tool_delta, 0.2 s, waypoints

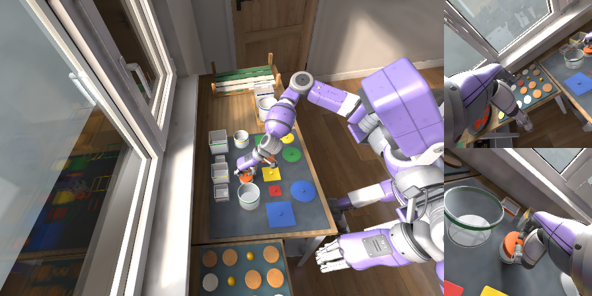R -5 865 523, -4 100 -1, -100 -4 -5, 5, tips 17 33 104, 18 62 107, 7 45 63, -10 43 56. L 214 577 119, 0 100 0, 100 0 5, 96, tips 15 12 123, 21 -106 124, 4 -106 125, -13 -107 122. Base. Camera 915, -11 77 63, 99 13 0

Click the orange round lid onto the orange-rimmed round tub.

R499501495500500500501t500499500i500500500m500500500r500500500 L500500500 B499500500
